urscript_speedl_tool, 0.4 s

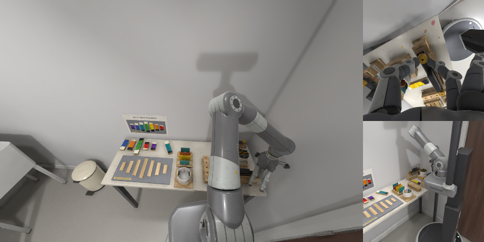R 500 770 368, 0 100 0, -53 0 -85, 17, tips 0 -21 176, 30 122 160, 0 19 178, -30 125 157. Base. Camera 923, 0 67 74, 100 0 0

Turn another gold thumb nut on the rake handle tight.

speedl(in_tool([0.005, -0.002, 0.010, -0.02, 0.00, -2.11]), a=5)
rq_move(229)
set_thumb([0.000, 0.002, 0.001])
set_index([0.000, 0.000, 0.000])
set_middle([0.000, 0.000, 0.000])
set_ring([0.000, 0.000, 0.000])
set_base([0.000, 0.000, 0.000])
